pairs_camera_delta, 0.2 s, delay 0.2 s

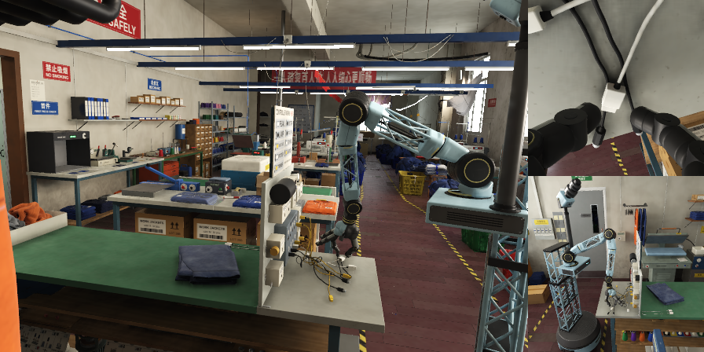R 390 372 1869, -6 88 48, -85 -29 43, 28, tips 0 -27 176, 30 122 160, 0 24 178, -30 125 157. Base. Camera 702, 3 -99 -15

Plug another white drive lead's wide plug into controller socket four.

position x=-3 y=+7 z=+1 rotation rx=+0.1 ry=+0.1 rz=+0.3 grip=+1 thumb thumb_x=+0 thumb_y=+0 thumb_z=+0 index index_x=+0 index_y=+3 index_z=-3 middle middle_x=+0 middle_y=+0 middle_z=+0 ring ring_x=+0 ring_y=+1 ring_z=+0 | base forward=+0 left=+0 turn_left=+0.0
